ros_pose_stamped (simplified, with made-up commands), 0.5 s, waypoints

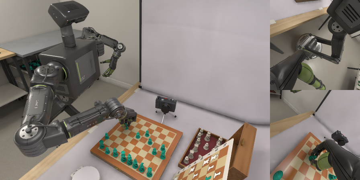R 388 -141 823, 1 0 -100, 13 99 0, 9, tips 15 34 124, 24 58 126, 7 57 126, -10 42 58, -22 41 53. L -15 346 856, -85 -20 -48, -49 63 60, 96, tips 15 12 123, 21 -106 124, 4 -106 125, -13 -107 122, -28 -104 102. Base. Camera 659 -722 1453, -30 78 -55, 94 34 -1
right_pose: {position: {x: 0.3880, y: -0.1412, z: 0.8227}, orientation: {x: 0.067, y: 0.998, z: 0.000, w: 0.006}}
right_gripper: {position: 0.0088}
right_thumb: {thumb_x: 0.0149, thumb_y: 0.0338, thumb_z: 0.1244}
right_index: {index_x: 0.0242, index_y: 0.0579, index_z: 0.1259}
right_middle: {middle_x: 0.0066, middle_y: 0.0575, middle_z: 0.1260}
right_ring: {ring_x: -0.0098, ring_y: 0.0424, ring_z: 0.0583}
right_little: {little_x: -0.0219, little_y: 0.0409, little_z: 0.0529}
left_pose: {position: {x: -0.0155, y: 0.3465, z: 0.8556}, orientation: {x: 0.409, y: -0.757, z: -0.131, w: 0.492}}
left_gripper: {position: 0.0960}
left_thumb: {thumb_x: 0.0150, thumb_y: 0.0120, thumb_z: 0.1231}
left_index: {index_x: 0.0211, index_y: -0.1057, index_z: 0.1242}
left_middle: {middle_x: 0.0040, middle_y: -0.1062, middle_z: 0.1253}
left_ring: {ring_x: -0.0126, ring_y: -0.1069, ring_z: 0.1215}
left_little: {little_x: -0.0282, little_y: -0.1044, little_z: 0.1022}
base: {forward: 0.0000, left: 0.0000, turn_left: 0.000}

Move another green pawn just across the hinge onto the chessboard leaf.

right_pose: {position: {x: 0.3890, y: -0.1409, z: 0.7986}, orientation: {x: 0.067, y: 0.998, z: 0.000, w: 0.006}}
right_gripper: {position: 0.0000}
right_thumb: {thumb_x: 0.0154, thumb_y: 0.0399, thumb_z: 0.1229}
right_index: {index_x: 0.0229, index_y: 0.0545, index_z: 0.1248}
right_middle: {middle_x: 0.0059, middle_y: 0.0542, middle_z: 0.1239}
right_ring: {ring_x: -0.0101, ring_y: 0.0418, ring_z: 0.0590}
right_little: {little_x: -0.0215, little_y: 0.0410, little_z: 0.0530}
left_pose: {position: {x: -0.0154, y: 0.3465, z: 0.8555}, orientation: {x: 0.409, y: -0.757, z: -0.131, w: 0.492}}
